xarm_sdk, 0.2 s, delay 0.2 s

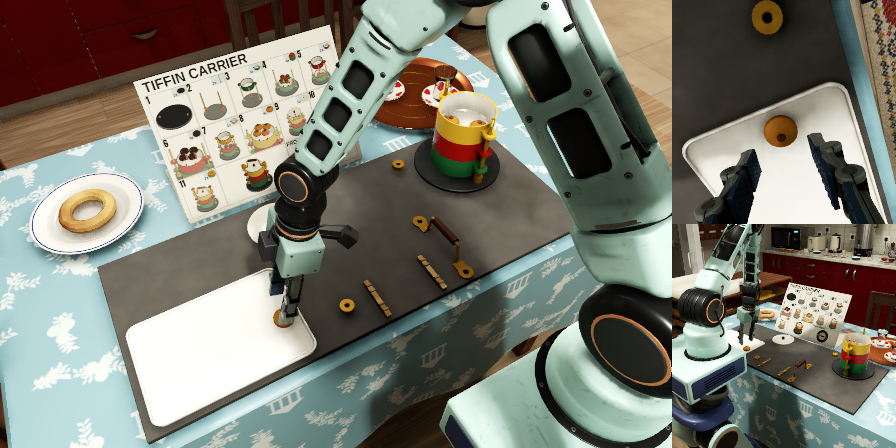R 421 240 81, 4 22 -97, -99 14 0, 49. Base. Camera -45 368 829, 58 -29 -76, -47 -88 -2
arm.set_servo_cartesian([420.8, 239.9, 81.0, -179.7, 12.9, -98.1])
arm.set_gripper_position(304)
base.move(0.0, 0.0, 0.0)

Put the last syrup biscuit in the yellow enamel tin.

arm.set_servo_cartesian([421.0, 240.0, 71.7, -179.7, 12.9, -98.1])
base.move(0.0, -0.1, 0.0)
